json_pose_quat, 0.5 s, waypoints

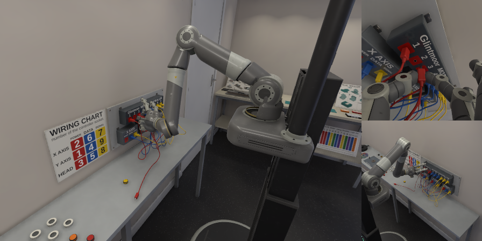R 667 1 1080, 87 -46 -18, -7 -47 88, 8, tips 0 -18 175, 30 96 176, 0 13 177, -30 95 176. Base. Camera 68 831 1523, 36 -84 -41, -91 -42 6
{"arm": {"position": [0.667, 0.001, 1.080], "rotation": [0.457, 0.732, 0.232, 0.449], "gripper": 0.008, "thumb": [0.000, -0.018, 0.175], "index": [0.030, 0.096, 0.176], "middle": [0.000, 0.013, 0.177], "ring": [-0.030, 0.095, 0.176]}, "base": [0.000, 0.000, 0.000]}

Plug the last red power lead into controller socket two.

{"arm": {"position": [0.683, -0.004, 1.063], "rotation": [0.476, 0.724, 0.235, 0.441], "gripper": 0.000, "thumb": [0.000, 0.011, 0.160], "middle": [0.000, -0.030, 0.150]}}
